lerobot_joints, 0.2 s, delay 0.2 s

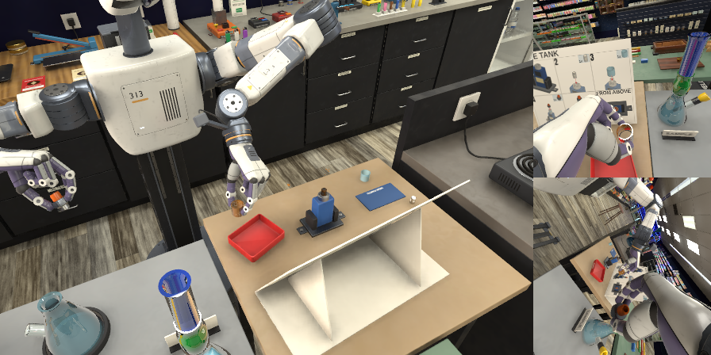R joints 84 89 -59 119 134 -65 -70, 421 -280 274, 45 22 -87, -6 98 21, 23, tips 16 28 124, 23 66 125, 6 66 125, -10 43 56, -22 42 51. L joints -55 146 60 123 61 -58 130, 531 51 179, 15 -43 -89, -94 -33 0, 14, tips 15 -27 124, 16 -66 125, 6 -45 63, -10 -43 56, -22 -42 50. Torso joints 658. Base. Camera 1081 -159 743, -68 35 -64, 49 87 -4
{"right_j1.pos": 83.6, "right_j2.pos": 89.5, "right_j3.pos": -58.9, "right_j4.pos": 119.0, "right_j5.pos": 134.2, "right_j6.pos": -65.1, "right_j7.pos": -69.5, "right_grip.pos": 24, "right_thumb_x.pos": 15.6, "right_thumb_y.pos": 27.8, "right_thumb_z.pos": 124.0, "right_index_x.pos": 23.3, "right_index_y.pos": 65.8, "right_index_z.pos": 125.0, "right_middle_x.pos": 6.1, "right_middle_y.pos": 66.2, "right_middle_z.pos": 125.2, "right_ring_x.pos": -10.4, "right_ring_y.pos": 42.6, "right_ring_z.pos": 55.7, "right_little_x.pos": -21.9, "right_little_y.pos": 41.9, "right_little_z.pos": 50.8, "left_j1.pos": -55.3, "left_j2.pos": 145.8, "left_j3.pos": 60.1, "left_j4.pos": 123.1, "left_j5.pos": 60.7, "left_j6.pos": -57.7, "left_j7.pos": 129.6, "left_grip.pos": 14, "left_thumb_x.pos": 14.7, "left_thumb_y.pos": -27.0, "left_thumb_z.pos": 124.1, "left_index_x.pos": 15.5, "left_index_y.pos": -66.3, "left_index_z.pos": 125.3, "left_middle_x.pos": 6.2, "left_middle_y.pos": -45.1, "left_middle_z.pos": 62.8, "left_ring_x.pos": -9.9, "left_ring_y.pos": -43.0, "left_ring_z.pos": 55.8, "left_little_x.pos": -21.9, "left_little_y.pos": -41.9, "left_little_z.pos": 50.5, "t1.pos": 658.3, "forward.pos": 0.0, "left.pos": 0.0, "turn_left.pos": 0.0}

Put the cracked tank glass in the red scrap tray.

{"right_j1.pos": 83.3, "right_j2.pos": 89.2, "right_j3.pos": -58.2, "right_j4.pos": 118.8, "right_j5.pos": 134.1, "right_j6.pos": -65.4, "right_j7.pos": -69.2, "right_grip.pos": 9, "right_thumb_x.pos": 16.1, "right_thumb_y.pos": 37.7, "right_thumb_z.pos": 121.3, "right_index_x.pos": 22.5, "right_index_y.pos": 61.1, "right_index_z.pos": 123.9, "right_middle_x.pos": 6.0, "right_middle_y.pos": 60.2, "right_middle_z.pos": 123.1, "right_ring_x.pos": -10.1, "right_ring_y.pos": 42.5, "right_ring_z.pos": 55.7, "right_little_x.pos": -21.5, "right_little_y.pos": 41.9, "right_little_z.pos": 50.7, "left_j1.pos": -55.0, "left_j2.pos": 145.7, "left_j3.pos": 60.2, "left_j4.pos": 123.0, "left_j5.pos": 61.2, "left_j6.pos": -57.7, "left_j7.pos": 129.3, "left_grip.pos": 0, "left_thumb_x.pos": 15.5, "left_thumb_y.pos": -37.0, "left_thumb_z.pos": 121.4, "left_index_x.pos": 16.6, "left_index_y.pos": -55.6, "left_index_z.pos": 122.7, "left_middle_x.pos": 6.2, "left_middle_y.pos": -44.4, "left_middle_z.pos": 62.7, "left_ring_x.pos": -10.0, "left_ring_y.pos": -43.2, "left_ring_z.pos": 55.7, "left_little_x.pos": -21.5, "left_little_y.pos": -41.9, "left_little_z.pos": 50.3, "t1.pos": 642.3, "forward.pos": 0.0, "left.pos": -0.1, "turn_left.pos": 0.0}
